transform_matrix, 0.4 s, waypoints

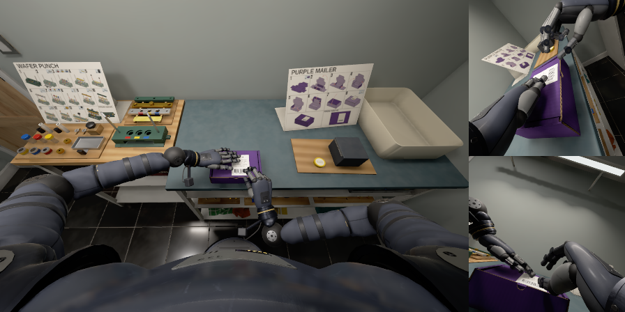R 395 -48 985, 82 38 -43, 50 -8 86, 20, tips 15 29 125, 24 65 125, 6 64 125, -10 40 66, -21 39 60. L 460 68 909, 9 -20 -98, -34 91 -22, 30, tips 56 -104 75, 27 -143 97, 5 -154 101, -18 -144 99, -40 -122 85. Base. Head 0 57. Camera 117 0 1548, 55 0 -84, 0 -100 0
right matrix: -0.289 0.495 0.819 0.395 0.923 -0.084 0.377 -0.048 0.255 0.865 -0.433 0.985; gripper: 0.020; thumb: 0.015 0.029 0.125; index: 0.024 0.065 0.125; middle: 0.006 0.064 0.125; ring: -0.010 0.040 0.066; little: -0.021 0.039 0.060
left matrix: -0.935 -0.342 0.091 0.460 -0.353 0.913 -0.202 0.068 -0.014 -0.221 -0.975 0.909; gripper: 0.030; thumb: 0.056 -0.104 0.075; index: 0.027 -0.143 0.097; middle: 0.005 -0.154 0.101; ring: -0.018 -0.144 0.099; little: -0.040 -0.122 0.085
base: 0.000 0.000 0.000
head: -0.001 0.996

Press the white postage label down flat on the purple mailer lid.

right matrix: -0.282 0.576 0.768 0.407 0.925 -0.049 0.376 -0.056 0.254 0.816 -0.519 0.984; thumb: 0.015 0.028 0.125; index: 0.023 0.064 0.126; ring: -0.010 0.041 0.065
left matrix: -0.932 -0.358 0.060 0.462 -0.363 0.917 -0.165 0.073 0.004 -0.176 -0.984 0.902; gripper: 0.015; thumb: 0.056 -0.104 0.074; index: 0.027 -0.143 0.096; middle: -0.002 -0.140 0.114; ring: -0.017 -0.143 0.100; little: -0.040 -0.122 0.086
